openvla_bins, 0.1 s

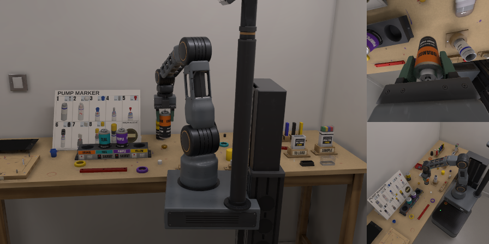R -82 -17 1649, -1 96 29, 99 -2 11, 51. Base. Camera 647, 1 -96 -29

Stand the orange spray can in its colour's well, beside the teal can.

113 117 124 128 128 128 112 128 128 128
